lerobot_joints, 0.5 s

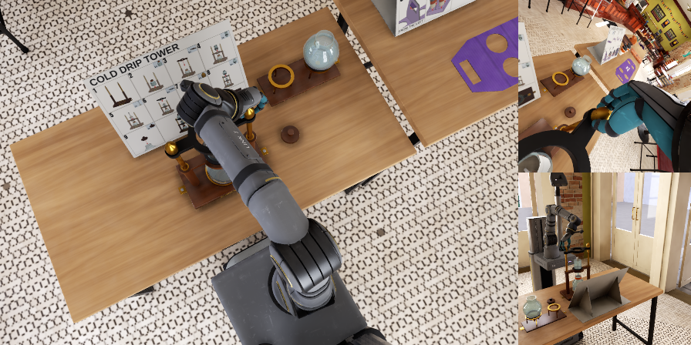R joints 7 6 12 98 -39 78 99, 454 -74 377, 1 1 -100, 9 -100 -1, 17, tips 11 24 104, 19 53 105, 3 55 105. Torso joints 572. Base. Camera 136 74 1210, 21 -12 -97, -48 -88 0
{"j1.pos": 6.6, "j2.pos": 6.5, "j3.pos": 11.8, "j4.pos": 98.1, "j5.pos": -38.9, "j6.pos": 78.2, "j7.pos": 99.1, "grip.pos": 22, "thumb_x.pos": 11.4, "thumb_y.pos": 24.3, "thumb_z.pos": 103.9, "index_x.pos": 18.8, "index_y.pos": 53.3, "index_z.pos": 105.0, "middle_x.pos": 3.2, "middle_y.pos": 55.5, "middle_z.pos": 104.8, "t1.pos": 572.3, "forward.pos": 0.0, "left.pos": 0.0, "turn_left.pos": 0.0}

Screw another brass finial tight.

{"j1.pos": 3.8, "j2.pos": 22.0, "j3.pos": 8.7, "j4.pos": 77.9, "j5.pos": -33.2, "j6.pos": 102.7, "j7.pos": 125.7, "grip.pos": 3, "thumb_x.pos": 16.4, "thumb_y.pos": 48.7, "thumb_z.pos": 94.7, "index_x.pos": 17.0, "index_y.pos": 37.1, "index_z.pos": 98.4, "middle_x.pos": 3.6, "middle_y.pos": 46.5, "middle_z.pos": 101.2, "t1.pos": 572.4, "forward.pos": 0.0, "left.pos": -0.1, "turn_left.pos": 0.0}
